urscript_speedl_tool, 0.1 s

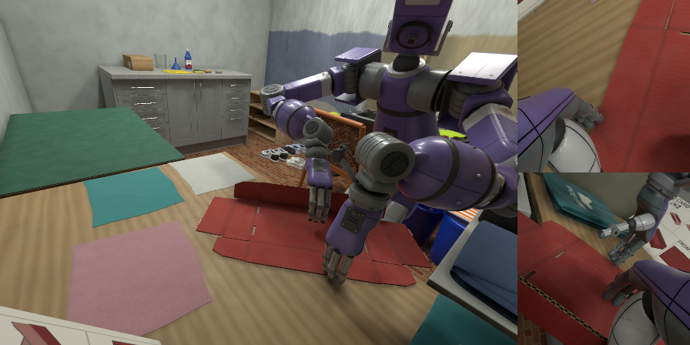R 195 380 536, -1 99 -15, -7 -15 -99, 85, tips 15 -4 124, 21 96 125, 4 96 125, -12 97 122. L 213 359 374, 37 85 37, 60 -53 60, 96, tips 15 12 123, 21 -106 124, 4 -107 126, -12 -107 122. Base. Camera 406, 4 46 89, 100 -8 0

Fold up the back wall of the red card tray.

speedl(in_tool([0.001, 0.012, 0.009, 0.24, 0.03, 0.04]), a=5) # right
rq_move(29) # right
set_thumb([0.000, 0.000, 0.000]) # right
set_index([0.000, 0.000, 0.000]) # right
set_middle([0.000, 0.000, 0.000]) # right
set_ring([0.000, 0.000, 0.000]) # right
speedl(in_tool([0.000, 0.000, 0.000, 0.00, 0.00, 0.00]), a=5) # left
rq_move(0) # left
set_thumb([0.000, 0.000, 0.000]) # left
set_index([0.000, 0.000, 0.000]) # left
set_middle([0.000, 0.000, 0.000]) # left
set_ring([0.000, 0.000, 0.000]) # left
set_base([0.000, 0.000, 0.00])
